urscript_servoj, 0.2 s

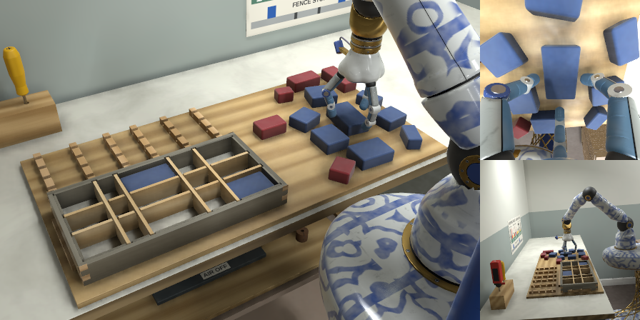R joints -16 43 -50 109 44 50 71, 471 -163 853, 0 0 -100, -61 -79 0, 74, tips 0 -45 147, 39 22 146, -39 22 147. Torso joints 506. Base. Camera -208 515 1427, 69 -40 -60, -50 -87 0
servoj([-0.2834, 0.7565, -0.8751, 1.8981, 0.7673, 0.8642, 1.2360])
rq_move(123)
set_thumb([0.000, -0.045, 0.147])
set_index([0.039, 0.022, 0.146])
set_middle([-0.039, 0.022, 0.147])
set_torso([0.506])
set_base([0.000, 0.000, 0.0000])

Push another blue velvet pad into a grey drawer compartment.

servoj([-0.2711, 0.7703, -0.8547, 1.9065, 0.7863, 0.8394, 1.2205])
rq_move(129)
set_thumb([0.000, -0.042, 0.147])
set_index([0.037, 0.021, 0.146])
set_middle([-0.036, 0.021, 0.147])
